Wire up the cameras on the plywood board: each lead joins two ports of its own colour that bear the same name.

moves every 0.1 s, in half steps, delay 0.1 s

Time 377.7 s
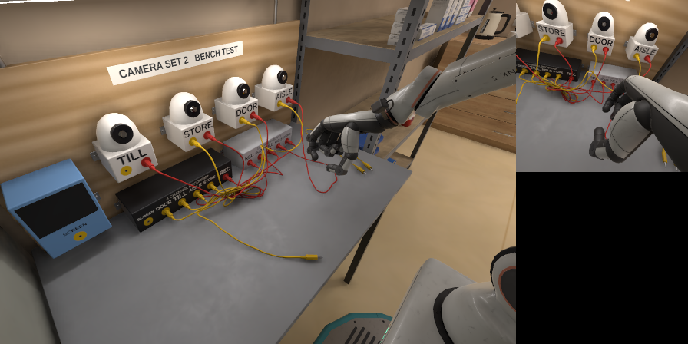C539 R545604386467592480447500585023t524536654i524597657m509562605r486557594l470556584e602492285

R582528564500462500500
R582530567501464498500
R581530569501466498500
R579530567500466500500
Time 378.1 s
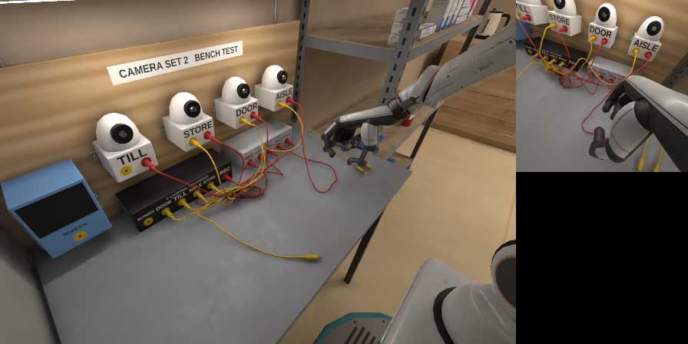C539 R564611401474593472426499567023t524536654i524597657m509562605r486557594l470556584e602495311

R578532566498468499500
R575536566500472497500
R575538566501474498500
R570544563500476500500
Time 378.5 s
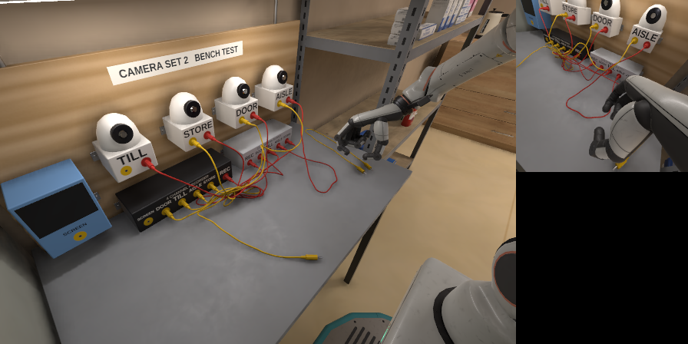C539 R581618415482593467412500548023t524536654i524597657m509562605r486557594l470556584e609506335

R564556558501478498500
R545550540501486498500
R522524518
hold
